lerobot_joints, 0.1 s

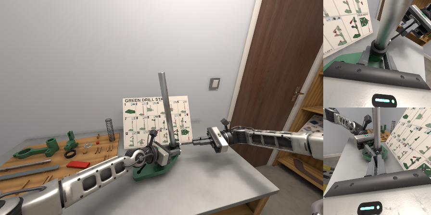R joints 5 90 -30 88 3 63 -127, 423 -371 120, 46 87 -17, 88 -42 22, 4. L joints 71 -6 -93 65 -76 13 -28, 471 -285 73, 18 -93 -33, -97 -22 8, 37. Torso joints 355. Base. Head -27 21. Camera 124 -43 448, 83 -42 -35, -45 -89 0
{"right_j1.pos": 4.8, "right_j2.pos": 90.0, "right_j3.pos": -30.4, "right_j4.pos": 87.5, "right_j5.pos": 2.9, "right_j6.pos": 63.4, "right_j7.pos": -126.6, "right_grip.pos": 4, "left_j1.pos": 71.1, "left_j2.pos": -5.9, "left_j3.pos": -92.9, "left_j4.pos": 64.6, "left_j5.pos": -76.2, "left_j6.pos": 12.5, "left_j7.pos": -27.7, "left_grip.pos": 33, "t1.pos": 355.1, "forward.pos": 0.0, "left.pos": 0.0, "turn_left.pos": 0.0, "pan.pos": -26.9, "tilt.pos": 20.7}

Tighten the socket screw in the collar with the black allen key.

{"right_j1.pos": 5.2, "right_j2.pos": 89.7, "right_j3.pos": -30.3, "right_j4.pos": 87.5, "right_j5.pos": 2.3, "right_j6.pos": 63.2, "right_j7.pos": -117.3, "right_grip.pos": 0, "left_j1.pos": 70.9, "left_j2.pos": -5.6, "left_j3.pos": -92.3, "left_j4.pos": 65.0, "left_j5.pos": -75.8, "left_j6.pos": 12.9, "left_j7.pos": -28.3, "left_grip.pos": 0, "t1.pos": 355.5, "forward.pos": 0.0, "left.pos": 0.0, "turn_left.pos": 0.0, "pan.pos": -26.9, "tilt.pos": 20.7}
